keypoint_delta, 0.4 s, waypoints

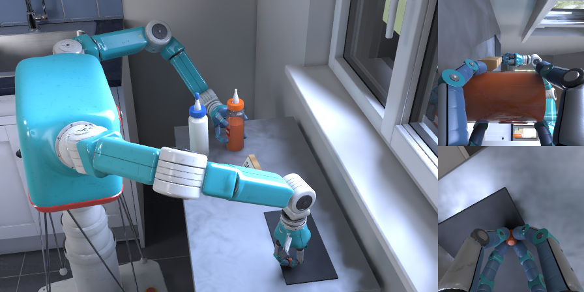R 162 944 863, 1 100 0, -43 0 90, 11, tips 0 -11 124, 12 0 124, 0 13 124, -12 0 124. L 38 895 1383, 43 0 -90, 65 -70 31, 80, tips 0 48 123, 48 0 123, 0 -45 123, -46 0 123. Base. Camera 968, -1 57 82, 100 2 0

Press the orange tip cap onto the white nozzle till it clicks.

R498475507496501510505501490t500510494i487500492m500486492r514500492 L500499500491511496510491505t501490499i471490494m510526494r518490497 B500500500
